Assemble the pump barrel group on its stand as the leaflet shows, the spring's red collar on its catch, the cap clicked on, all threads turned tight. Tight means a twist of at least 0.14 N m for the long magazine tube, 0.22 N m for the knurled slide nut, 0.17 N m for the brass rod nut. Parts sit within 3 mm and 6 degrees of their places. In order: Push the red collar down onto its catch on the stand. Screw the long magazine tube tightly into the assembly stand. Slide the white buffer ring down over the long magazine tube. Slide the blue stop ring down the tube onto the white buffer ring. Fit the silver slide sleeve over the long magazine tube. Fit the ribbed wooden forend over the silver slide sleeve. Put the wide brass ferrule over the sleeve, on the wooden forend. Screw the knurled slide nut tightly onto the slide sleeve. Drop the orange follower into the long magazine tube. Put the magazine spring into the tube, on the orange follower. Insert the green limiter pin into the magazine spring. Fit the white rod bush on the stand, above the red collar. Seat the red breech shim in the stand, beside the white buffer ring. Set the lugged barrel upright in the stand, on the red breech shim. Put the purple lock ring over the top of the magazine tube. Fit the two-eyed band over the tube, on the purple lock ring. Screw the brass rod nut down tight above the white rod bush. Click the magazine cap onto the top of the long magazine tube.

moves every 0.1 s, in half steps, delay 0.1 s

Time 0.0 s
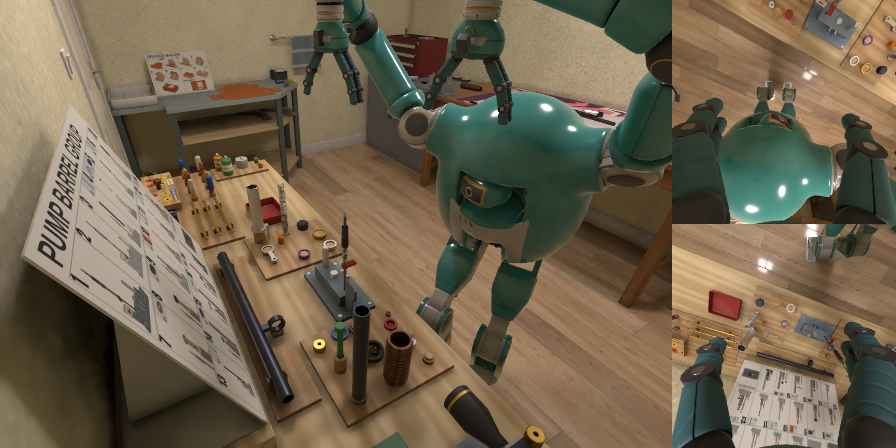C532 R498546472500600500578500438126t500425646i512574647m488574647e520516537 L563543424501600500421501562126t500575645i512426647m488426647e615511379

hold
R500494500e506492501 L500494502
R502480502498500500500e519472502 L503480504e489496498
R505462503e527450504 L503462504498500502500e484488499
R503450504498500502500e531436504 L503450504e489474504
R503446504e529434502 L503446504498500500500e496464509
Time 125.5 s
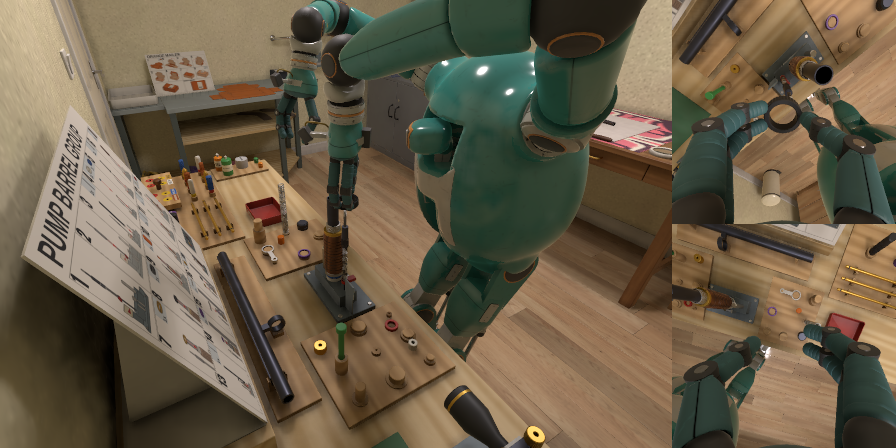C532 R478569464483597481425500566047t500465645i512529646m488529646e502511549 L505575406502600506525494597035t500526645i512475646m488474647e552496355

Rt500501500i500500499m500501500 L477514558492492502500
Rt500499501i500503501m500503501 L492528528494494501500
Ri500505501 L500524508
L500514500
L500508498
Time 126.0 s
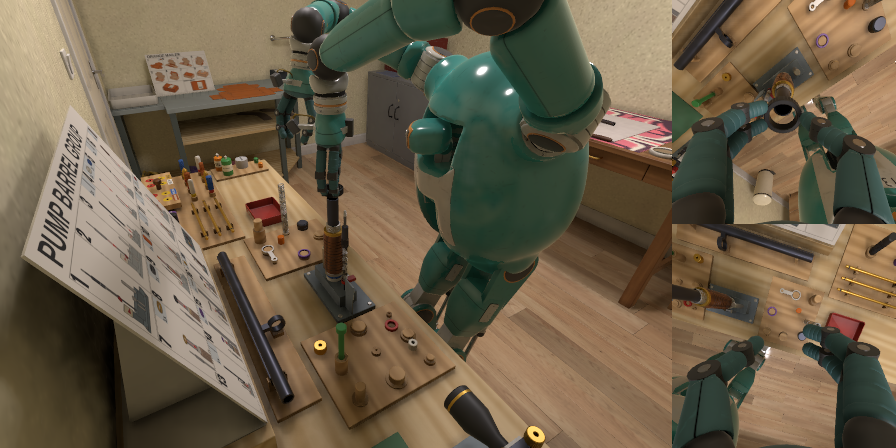C532 R478568464483597481425500566044t500468645i512530647m488529647e502511549 L500579417501600500519500598035t500526645i512475646m488474647e545495364

L500506500
R500500500 L500504500
hold
L500502500
hold
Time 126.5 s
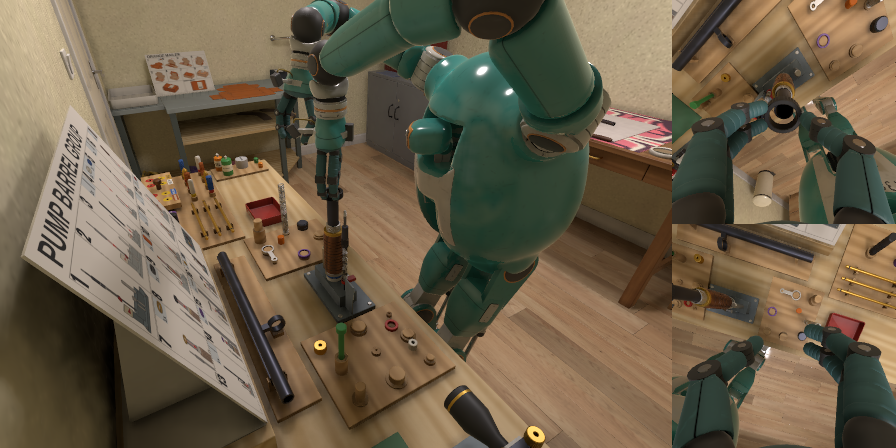C532 R478568464483597481425500566045t500468646i512530647m488530647e502511549 L500580417501600500519500598035t500526645i512475646m488474647e544495364

hold
hold
L502510500
L502522502
L502538502
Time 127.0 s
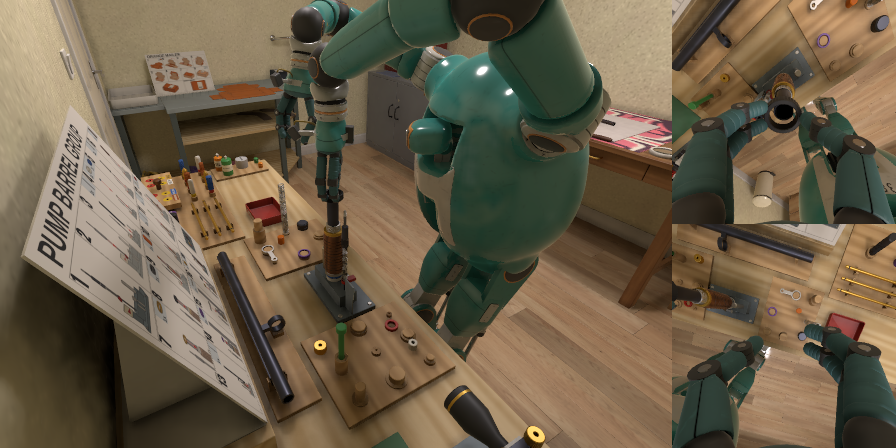C532 R478568464483597481425500566045t500468646i512530647m488530647e502511549 L501582417501600500519500598035t500526645i512475646m488474647e544496363

L500552500
L500552498e482520504
L500544500e485516505
L500530500e491510504
L500520500e494506501
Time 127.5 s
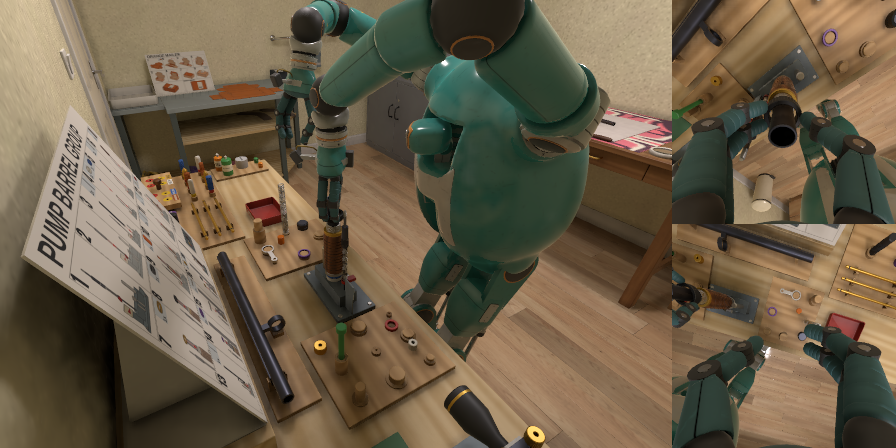C532 R478568464483597481425500566045t500468646i512530647m488530647e502511549 L501595417501600500519500598035t500526645i512475646m488474647e539501365

L500514500e496504501
L500512500e496504501
L500508500
L500512500
L500514500
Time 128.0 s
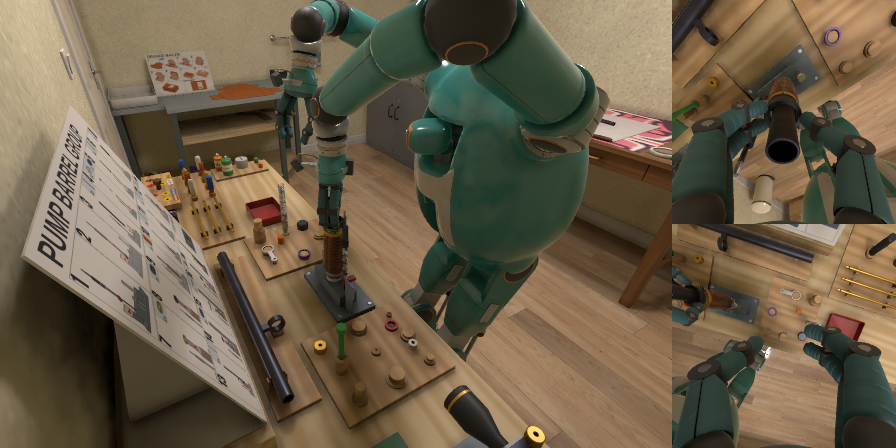C532 R478568464483597481425500566045t500468646i512530647m488530647e502511549 L501598417501600500519500598035t500526645i512475646m488474647e538502365

L500514500
hold
L502504498
Li500510497m500512497
hold
L502504500500500500500
hold
L502502500498506502500
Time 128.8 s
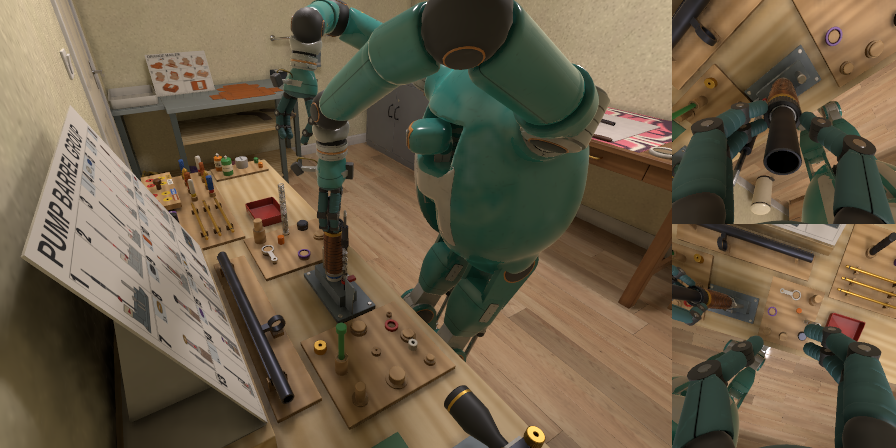C532 R478568464483597481425500566045t500468646i512530647m488530647e502511549 L501600417501600500519500598035t500526645i512475646m488474647e538503365

L502502500498538502500
L502502500498574500500t500486497
L502502498498590498500e498516488
L502504498500594500500
L502502500500594500500
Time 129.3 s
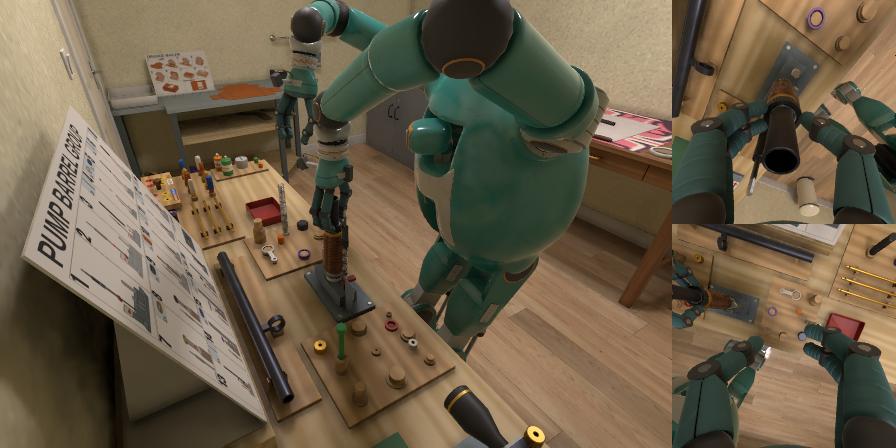C532 R478568464483597481425500566045t500468646i512530647m488530647e502511549 L501599417500600500567500575035t500526645i512474646m488474647e538506362

L500502498498594500500t500487496i500509498e497514495
L500504498498594500500t500489497m500511497
L500502500498594500500i500508498
L500502498498594500500t500490497e498514492
L500504498500596500500m500510497
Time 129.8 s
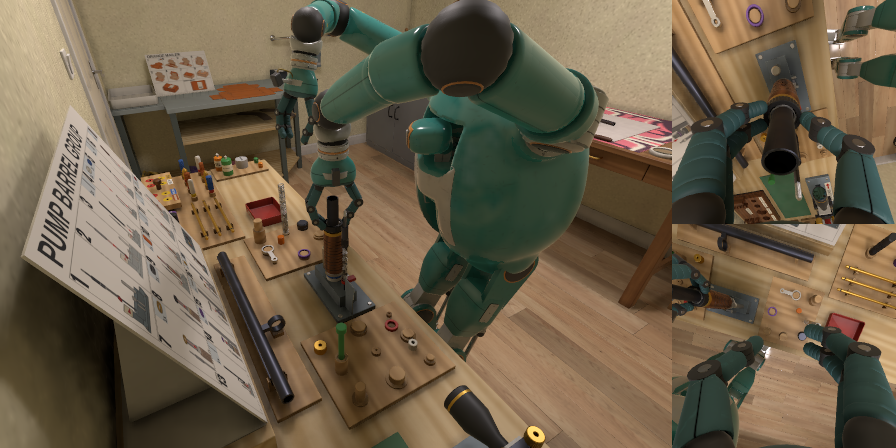C532 R478568464483597481425500566045t500468646i512530647m488530647e502511549 L501600417500600500600500497035t500526645i512474646m488474647e537510360

L500502500500594500500
L500502500498588502500t500492498i500506499m500508498e499512494
L498502500498556502500t500497500i500502500m500503500
L500502500500516500500t500501500i500499500m500499500
L500504500502462500500t500502500i500498500m500498500
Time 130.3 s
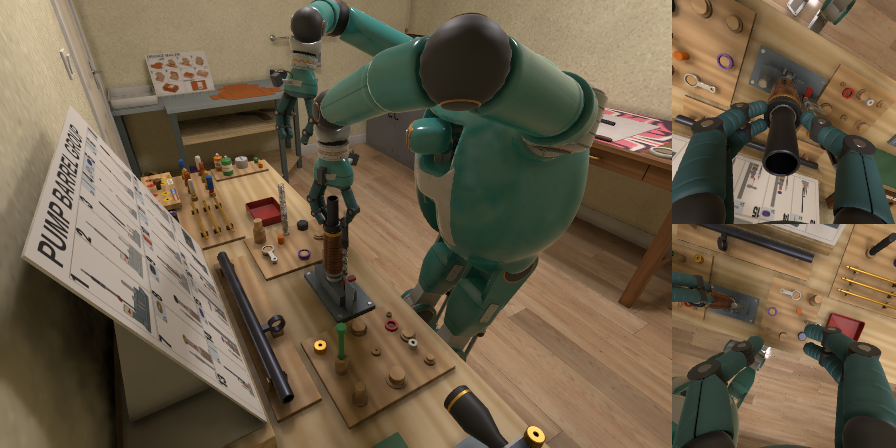C532 R478568464483597481425500566045t500468646i512530647m488530647e502511549 L501600417500600499576500435036t500527646i512474646m488474647e537513358

L500504500502418500500t500502500i500498500m500498500e501488506
L500500500500398500500
L500498500500396500500i500499500
L500500500502396500500i500500499e502482510
L500500500502394500500i500501500
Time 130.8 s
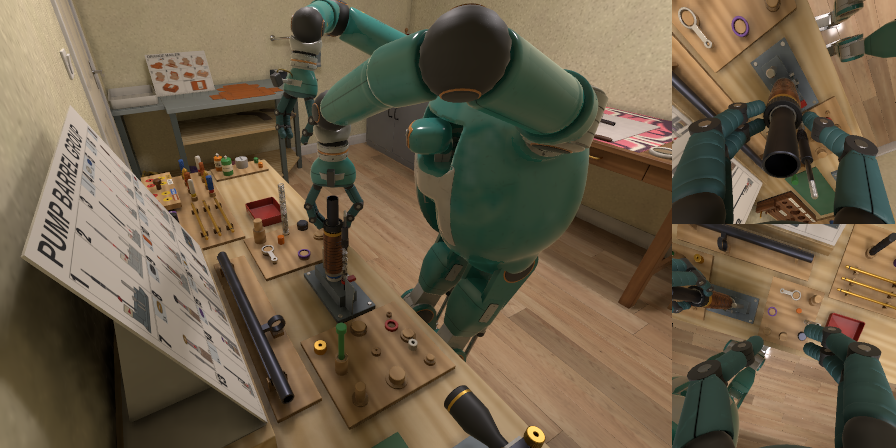C532 R478568464483597481425500566045t500468646i512530647m488530647e502511549 L501600417500600500600500509041t500529646i512472646m488472647e537509360

L500500502500394500500
L500500502500394500500e501480514
L500500500500394500500
L500500500500402500500t500496500i500503501m500504500
L500500500500438500500t500494499i500503500m500505499e502486510
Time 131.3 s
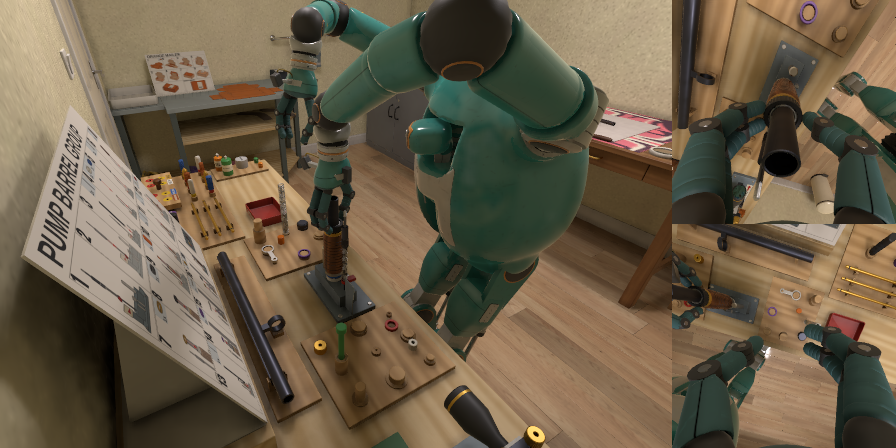C532 R478568464483597481425500566045t500468646i512530647m488530647e502511549 L501600417500600499547501588040t500529646i512472646m488472647e537505364

L500500500500482500500t500489497i500508498m500509498
L500500500500538500500t500487496i500510497m500509497
L500500500500584500500t500489496i500509497
L500500500500602500500t500488497i500510498m500509498e499516486
L500498500500606500500
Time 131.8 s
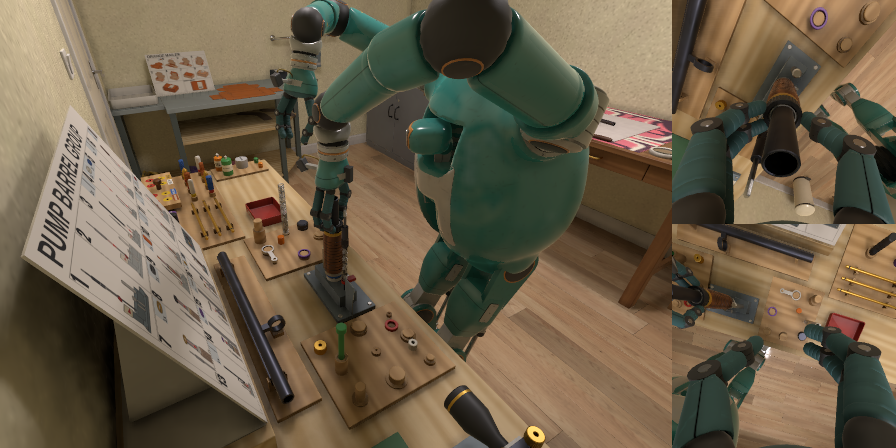C532 R478568464483597481425500566045t500468646i512530647m488530647e502511549 L501600417500600499566500575035t500526645i512473646m488475646e537507362

L500498500500606500500t500487497i500511498m500510498
L500500500500606500500e500516488
L500500500498604500500
L500500500498608500500t500489497i500510497m500509498
L500500502500606500500t500491497i500508498m500507498e500514492
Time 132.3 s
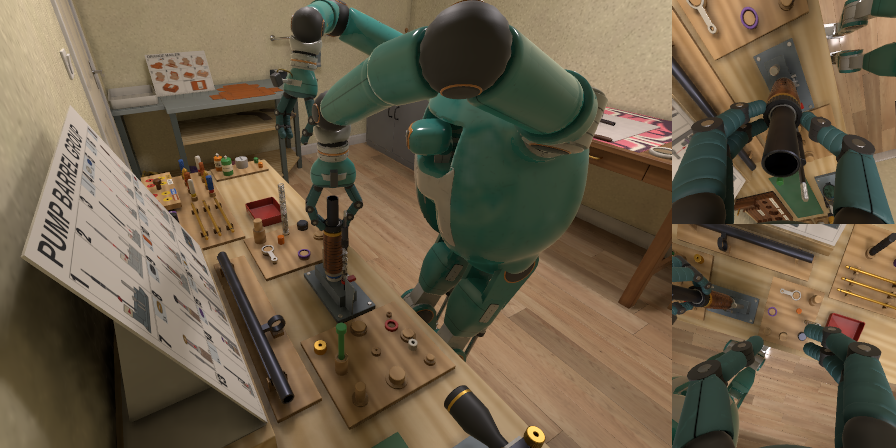C532 R478568464483597481425500566045t500468646i512530647m488530647e502511549 L501600417500600499599500486035t500526646i512473647m488475647e537512359

L500500502500598500500t500493498i500506499m500505499
L500500502500564500500t500498500i500502500m500502500
L500500502500516500500t500501500i500499500m500499500
L502500502500460500500t500502500i500498500m500498500
L502500502500416500500t500502500i500497500m500497500e500484508
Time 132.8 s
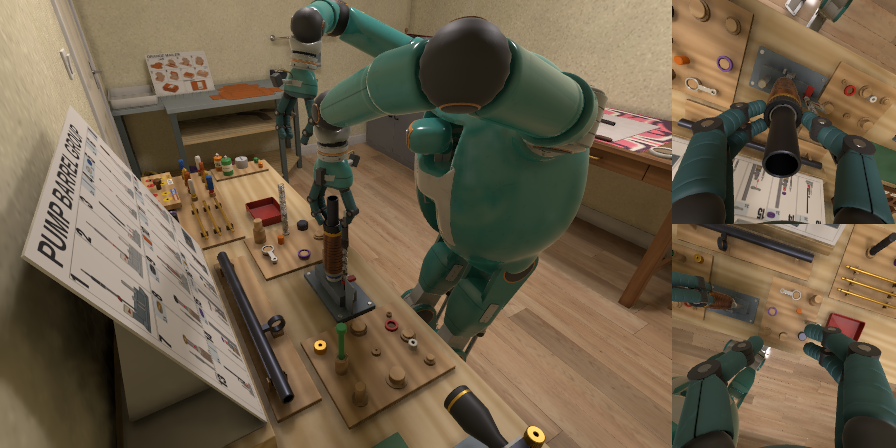C532 R478568464483597481425500566045t500468646i512530647m488530647e502511549 L501600417500600500579500438038t500528646i512472647m488474647e537513358

L500500500502398500500
L500500500502396500500i500499500e502482510
L500498500500394500500
L500500500500394500500
L500502500502396500500e500484512
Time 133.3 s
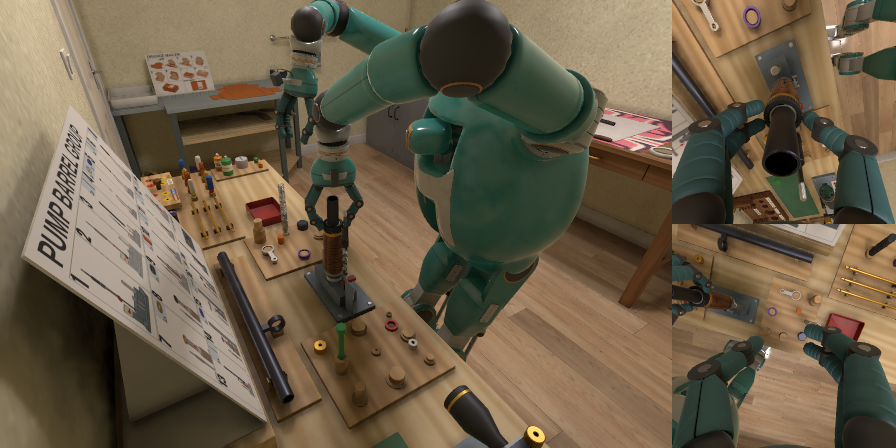C532 R478568464483597481425500566045t500468646i512530647m488530647e502511549 L501600417500600499596500528042t500530646i512470647m488471647e537509361

L500500500502394500500
L500500500502394500500i500501500
L500500500500402500500t500496500i500505500m500504500e501480516
L500500500500438500500t500495499i500504499m500504499
L500500502500484500500t500490497i500507498m500508498
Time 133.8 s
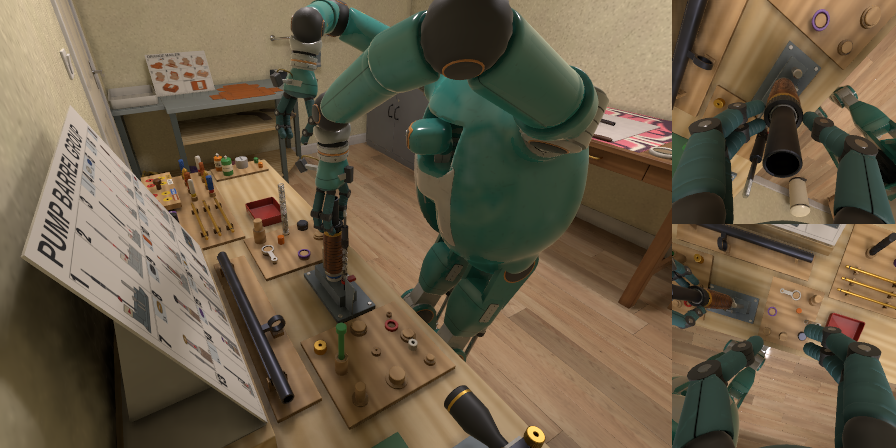C532 R478568464483597481425500566045t500468646i512530647m488530647e502511549 L501600417500600499534500594039t500528646i512472647m488473647e538504364

L500500500500538500500t500485495i500510497m500510497
L500500500500584500500i500511497
L500498500500604500500t500488497e499518486
L500498500498606500500t500491498i500509498m500507499
L500498500498604500500
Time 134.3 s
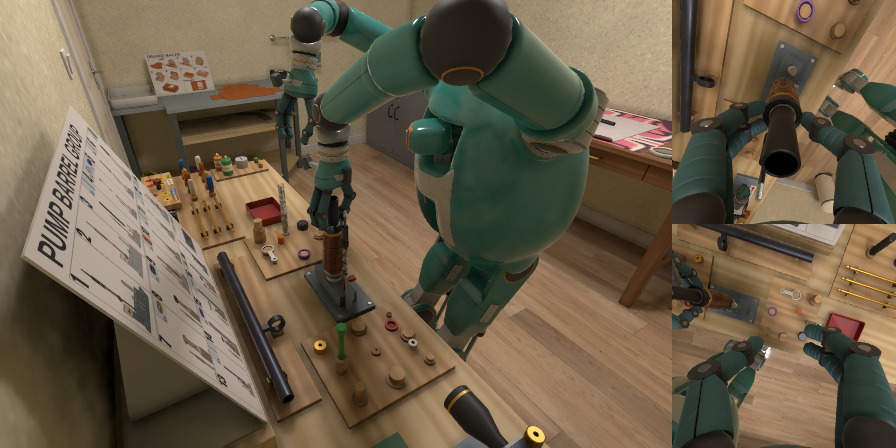C532 R478568464483597481425500566045t500468646i512530647m488530647e502511549 L501600417500600500580500560035t500526645i512473646m488475646e537508362

L500498500500604500500e500516490
L500500500500606500500
L500500502500608500500i500508498
L500500502500606500500e498514492
L500500502500598500500m500507498
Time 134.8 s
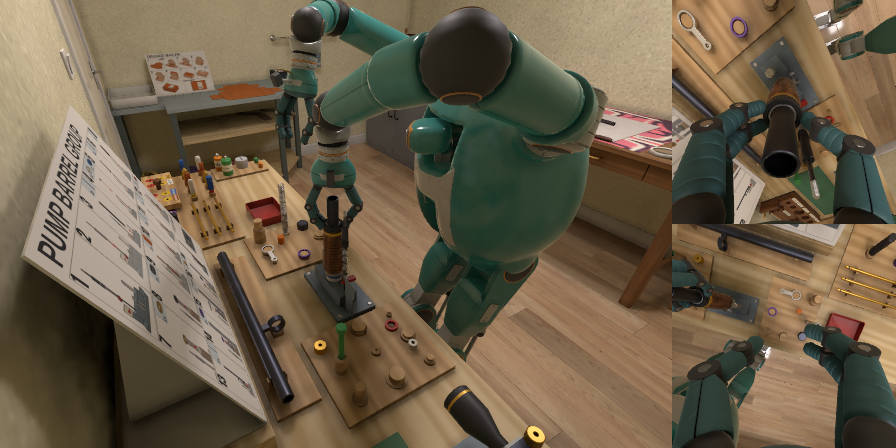C532 R478568464483597481425500566045t500468646i512530647m488530647e502511549 L501600416500600500594500467035t500526645i512473646m488474647e537513358

L500498502500562500500t500490497i500509498m500508498
L500498502500524500500
hold
hold
L502500502500500500500t500492498i500507499m500505499
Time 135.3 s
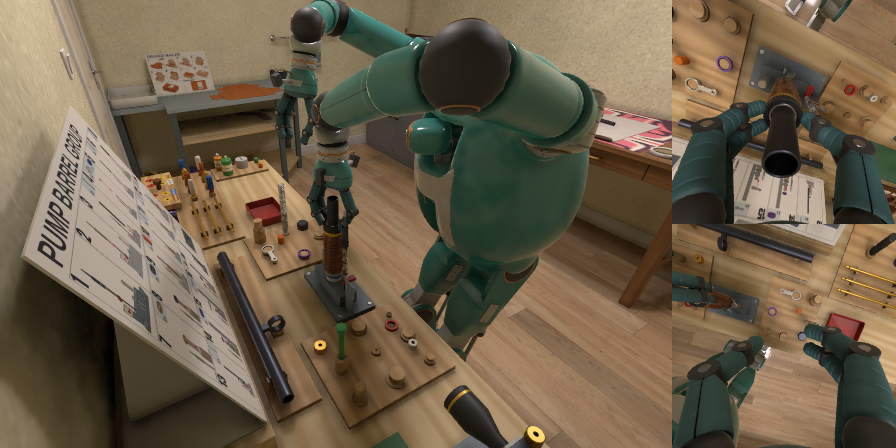C532 R478568464483597481425500566045t500468646i512530647m488530647e502511549 L500600416500600500575500434035t500526645i512473646m488475647e537514358

L502500500500494500500t500497500i500502500m500502500
L502498500500456500500t500501500i500499500m500499500
L502500500500416498500t500502500i500498500m500498500e502482508
L502500502502398498500t500502500i500498500m500498500
L500500502502394500500
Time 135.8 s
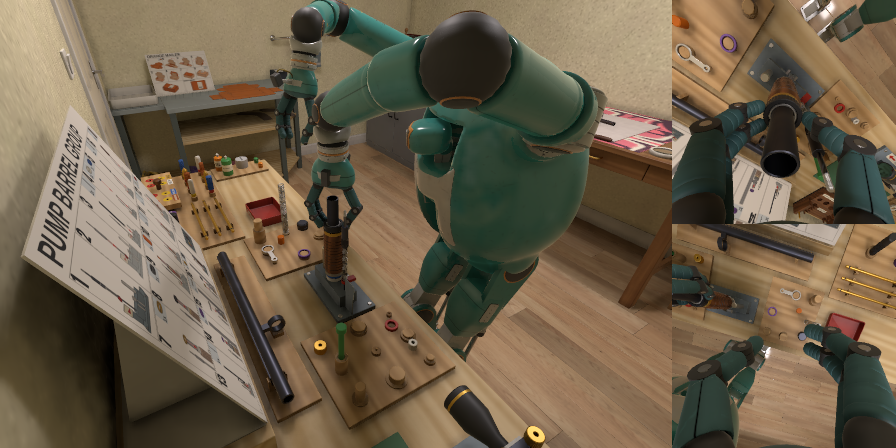C532 R478568464483597481425500566045t500468646i512530647m488530647e502511549 L501600416501600500598499479040t500529646i512471647m488472647e537511359

L500500500500394500500i500500499e502482510
L500500500500394500500
L500500502500394500500e501480514
L500500502500394500500
L498500502502394500500
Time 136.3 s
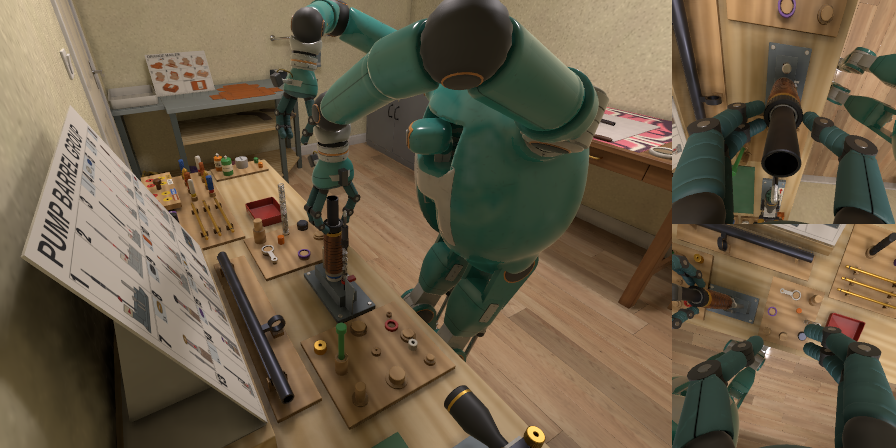C532 R478568464483597481425500566045t500468646i512530647m488530647e502511549 L501600417500600499578500563041t500529646i512471646m488472647e537508362

L500500500502400500500t500496500i500503501m500503500e503480514
L500500500500438500500i500504501
L500498502498484502500t500499500i500500501m500501500
L500500500500538500500t500494498i500503499m500505499
L500500498500582500500t500489496i500507497m500508497
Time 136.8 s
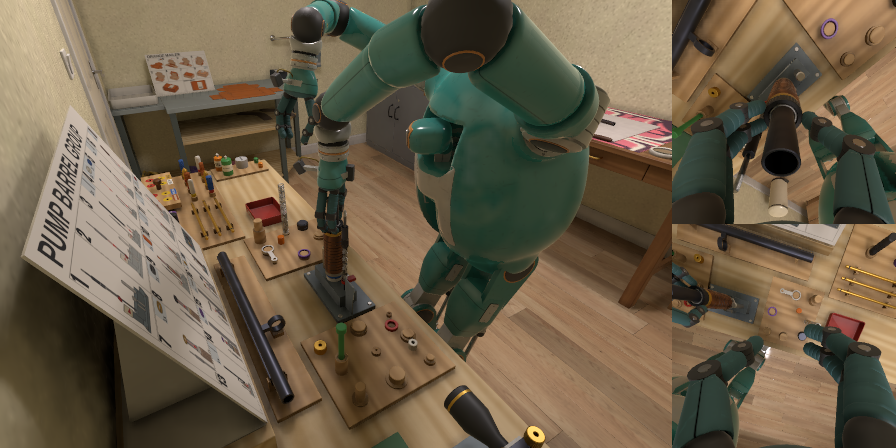C532 R478568464483597481425500566045t500468646i512530647m488530647e502511549 L501600417500600499542500591038t500528646i512472647m488474647e538505364

L500502498500604500500t500488496i500509497m500510497e499520484
L500500498498606500500t500488497i500509498
L500498500498606500500t500486496i500510498m500511497
L500498498500604500500i500511497e500516490
L500500498500606500500
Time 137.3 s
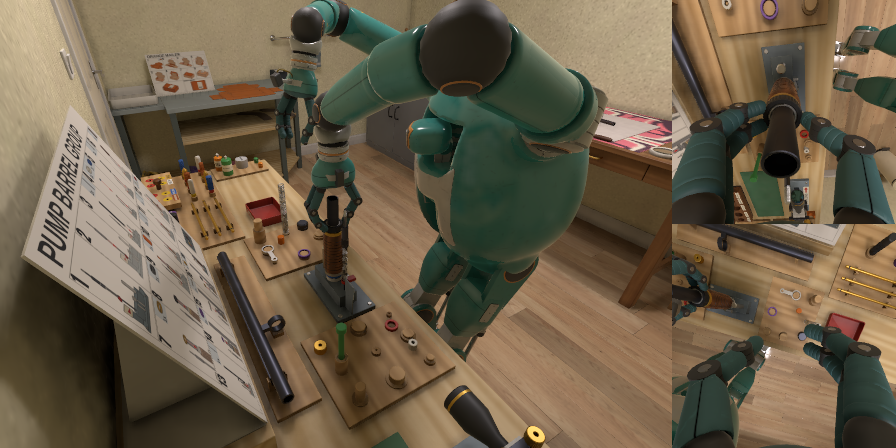C532 R478568464483597481425500566045t500468646i512530647m488530647e502511549 L501600416500600500599500516035t500526645i512473646m488475646e537510360

L500500500500606500500
L500498500498606500500e498512492
L498498500498600500500t500490497i500508498m500508498
L500498500500562500500t500497499i500503499m500503499
L500498500500516500500t500501500i500499500m500499500
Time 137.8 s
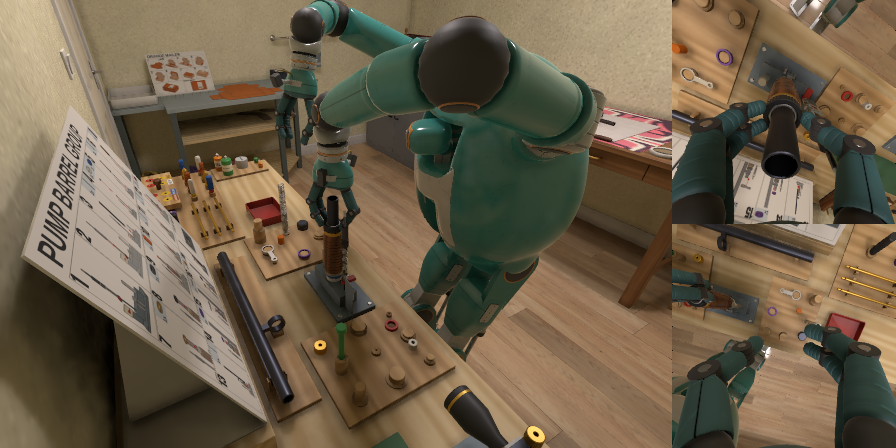C532 R477568464483597481425500566045t500468646i512530647m488530647e502511549 L501600416500600500576500435036t500527645i512473646m488475646e537514358

L502500500500462500500t500502500i500498500m500498500
L502500502500418500500i500498500m500498500e502484508
L502500502502398500500
L500500502502394500500e502480512
L500502500500394500500i500501500
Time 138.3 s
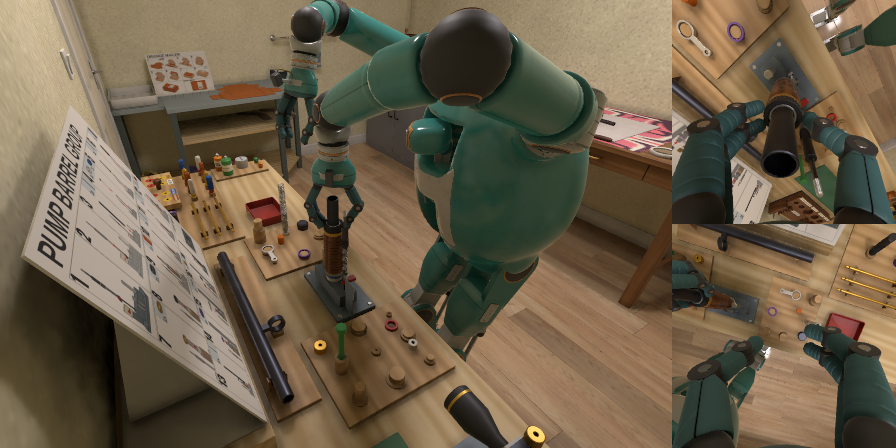C532 R478568464483597481425500566045t500468646i512530647m488530647e502511549 L501600416500600500600500499040t500529645i512471646m488472646e537511360

L500498500500394500500
L500500502502394500500e500484512
L498500502502394500500i500501500
L498500502500396500500
L500500500500402500500t500497500i500503500m500503500e501480516
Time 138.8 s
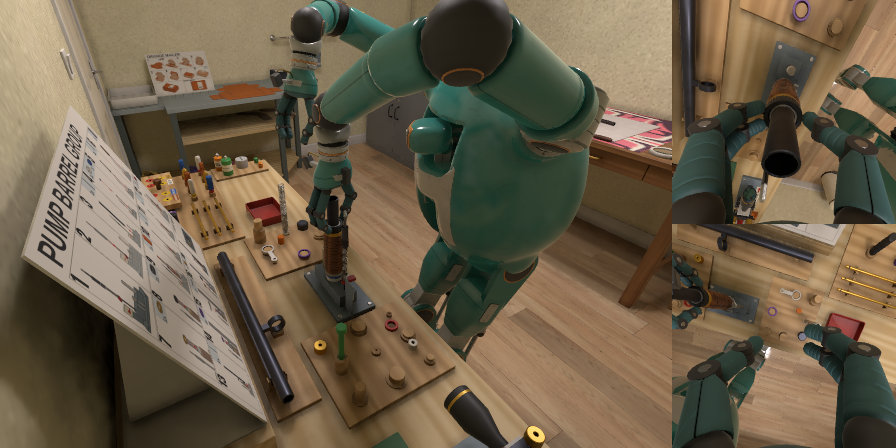C532 R478568464483597481425500566045t500468646i512530647m488530647e502511549 L501600417500600500563500577040t500529645i512472646m488472646e537507362

L500500500500436500500i500502500
L500500500500484500500t500491498i500506499m500507499
L500500500500538500500t500486495i500510497m500510497
L500500498500582500500t500485495i500511497m500510497
L500500498500602500500t500485495i500512497m500512497e499516486
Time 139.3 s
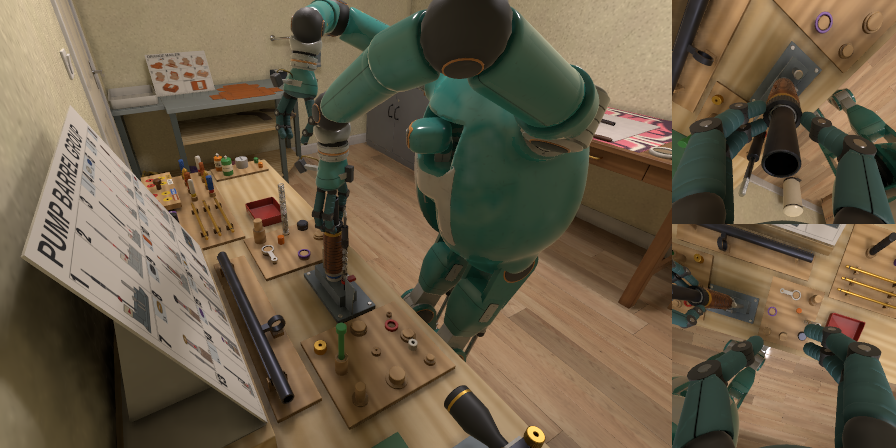C532 R478568464483597481425500566045t500468646i512530647m488530647e502511549 L501600417500600499558500582035t500526645i512473646m488475646e537506363

L500500498500608500500
L500498500498606500500
L500500498498606500500e500514490
L500500498500606500500
L500500500500606500500
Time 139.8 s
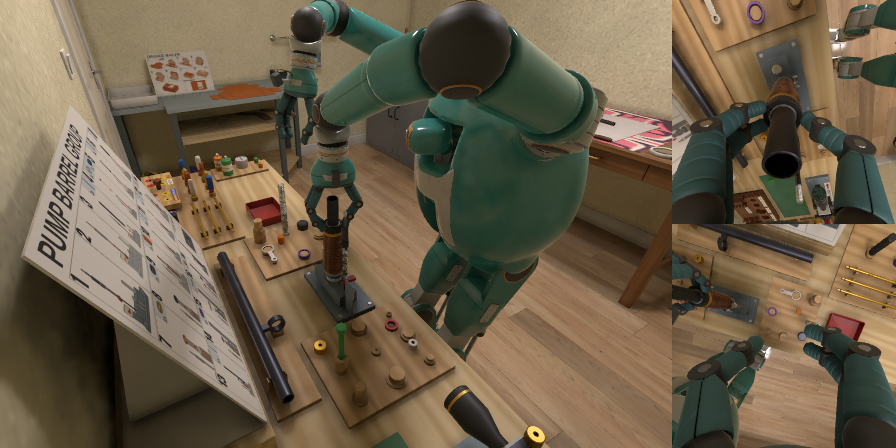C532 R478568464483597481425500566045t500468646i512530647m488530647e502511549 L501600416500600499600500496035t500526645i512473646m488475646e537511359

L500500500500606500500e498514492
L500500498498600500500t500489497i500509498m500509498
L500498500500564500500t500496499i500503499m500503499
L500498500500518500500t500501500i500499500m500499500
L500500500500460500500t500502500i500498500m500498500
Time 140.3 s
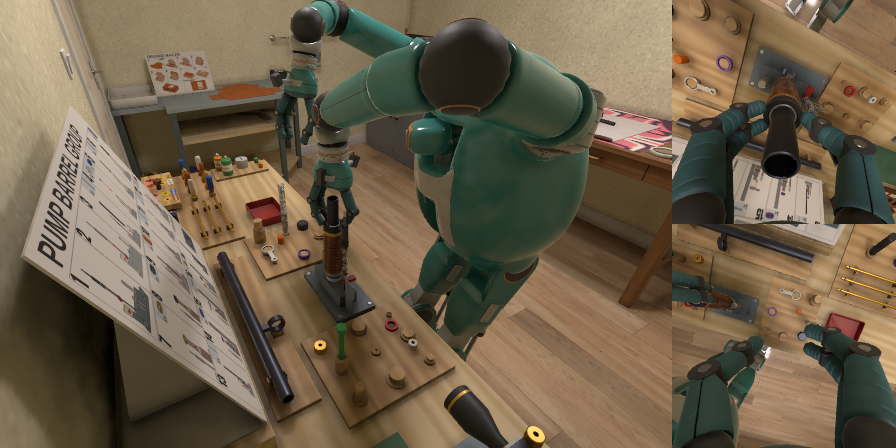C532 R478568464483597481425500566045t500468646i512530647m488530647e502511549 L501600416500600500576500435037t500527645i512473646m488474646e537514358

L502500500500416500500e502484510
L502500502502398500500
L500500502502396500500
L500502500502396498500i500501500e499484513
L500500502500394500500
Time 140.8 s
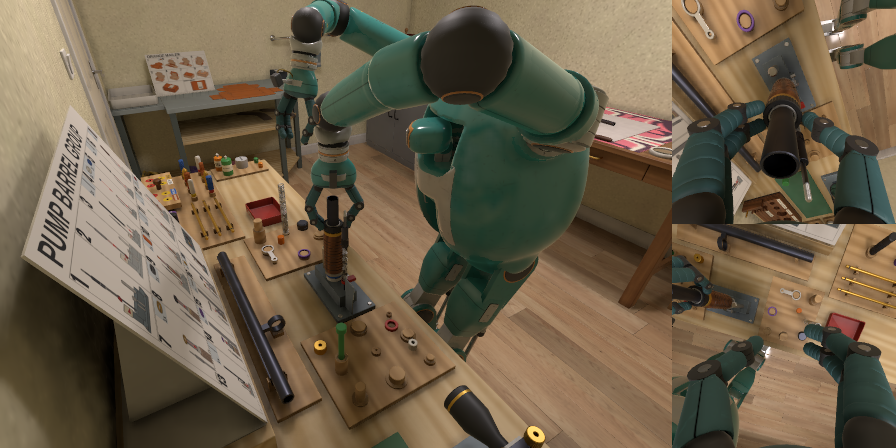C532 R478569464483597481425500566045t500468646i512530647m488530647e502511549 L501600416501600500598500518040t500529645i512471646m488472647e537510360

L500498502500394500500
L500500502500394500500e500482512
L500500502502394500500
L500500500502400500500t500497500i500503500m500503500e503480514
L500500500500438500500i500502500
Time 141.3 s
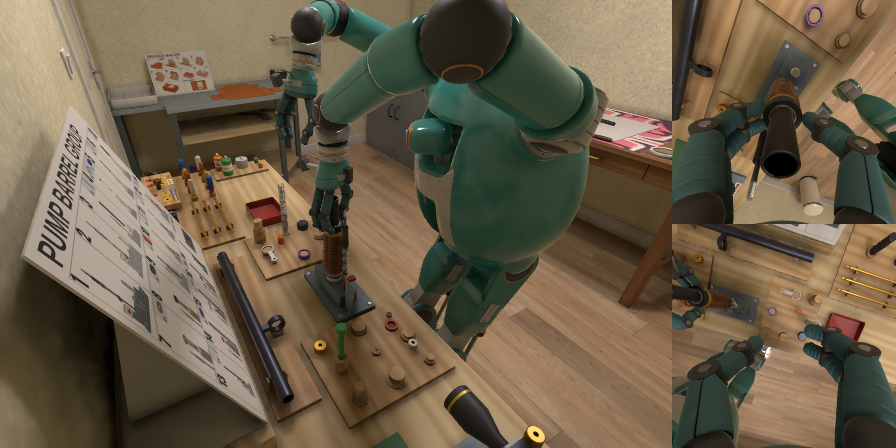C532 R478568464483597481425500566045t500468646i512530647m488530647e502511549 L501600417500600500539500592039t500529645i512472646m488473646e538505363

L500500500500484500500t500491498i500506499m500507498
L500500500500538500500t500486496i500510498m500510497
L500500498498584500500i500511497m500511497
L500500498498602500500t500485495i500512497m500512497e498518488
L500500498500606500500
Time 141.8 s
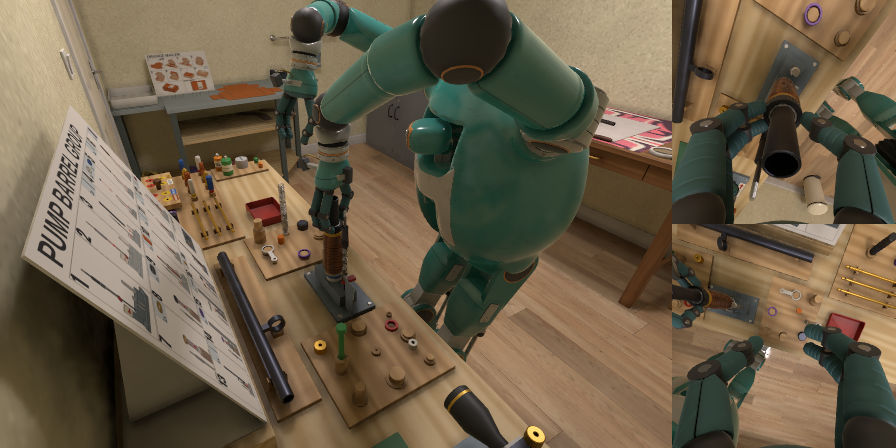C532 R478568464483597481425500566045t500468646i512530647m488530647e502511549 L501600417500600499573500568035t500526645i512474646m488475646e537507362

L500500498500606500500e500516488
L500500498500606500500
L500500500498606500500
L500500500498606500500e498514492
L500500498500606500500
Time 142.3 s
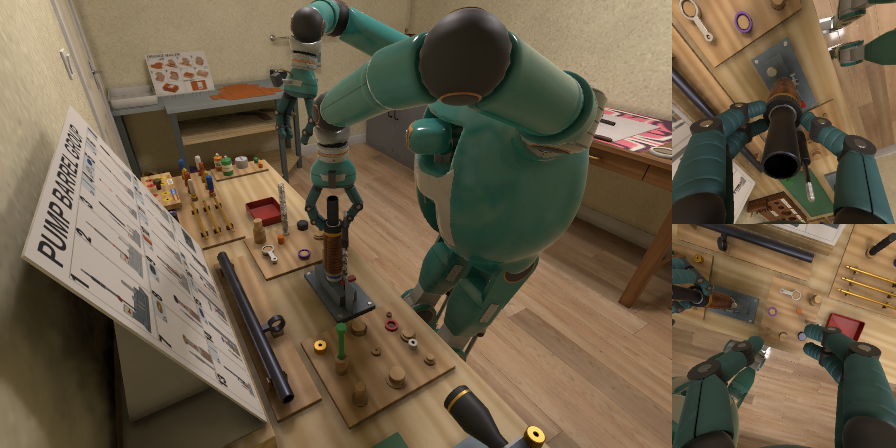C532 R478568464483597481425500566045t500468646i512530647m488530647e502511549 L501600416500600499597500476035t500526645i512473646m488475646e537512359

L500500498500600500500
L500500500500562500500
L500500500
hold
L500500500500500500500
